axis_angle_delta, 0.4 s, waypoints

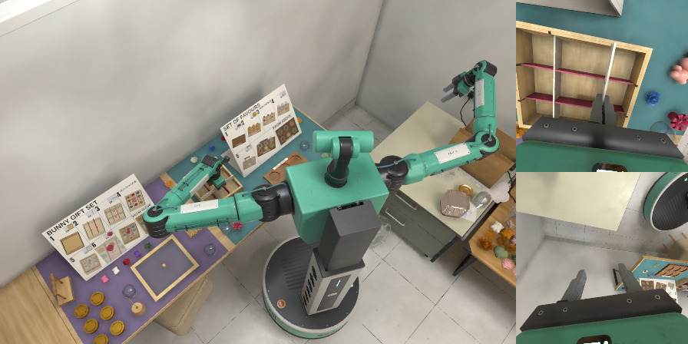R 475 -751 281, 28 37 -89, -79 61 0, 62. L 383 410 64, 2 -4 -100, -91 -42 0, 2. Base. Camera -562 411 1630, 53 -11 -84, -24 -97 -2

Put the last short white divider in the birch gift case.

right position: 0.0 0.0 0.0
left position: 0.0 0.0 -0.5; gripper: 0.0
base: 0.0 0.0 0.0
